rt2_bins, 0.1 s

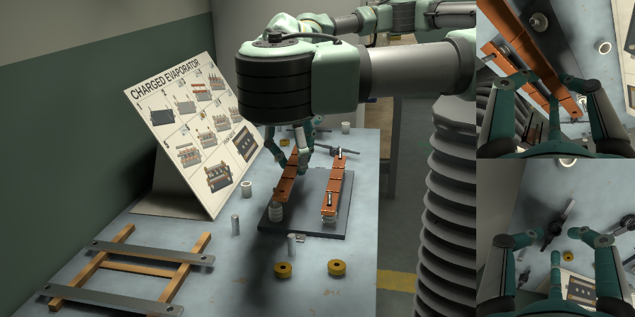R 580 -159 909, 0 0 -100, -28 96 0, 45, tips 0 -30 146, 26 15 147, -26 15 146. L 441 203 945, -2 -1 -100, 96 29 -2, 40, tips 0 14 148, 28 -21 147, -28 -20 147. Base. Camera 77 886 1289, 54 -74 -39, -82 -56 -8

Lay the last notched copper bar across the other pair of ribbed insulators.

0 128 128 128 128 128 128 174 128 128 128 128 128 128 128 128 128 129 127 128 128 128 127 210 128 128 128 128 128 128 128 128 128 128 128 128
